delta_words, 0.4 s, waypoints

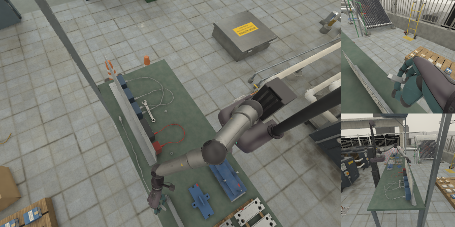R 4 1101 -62, 38 85 -36, -56 -10 -82, 4, tips 18 33 106, 19 60 108, 7 45 63, -10 42 56, -22 42 51. Base. Camera 1227, 4 90 43, 100 -5 0

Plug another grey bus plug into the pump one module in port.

R right 6 up 86 away 6 tipnear 16 cw 23 tipright 3 close 4t501508496i501492496m500500500r500500500l500500500 B500500500
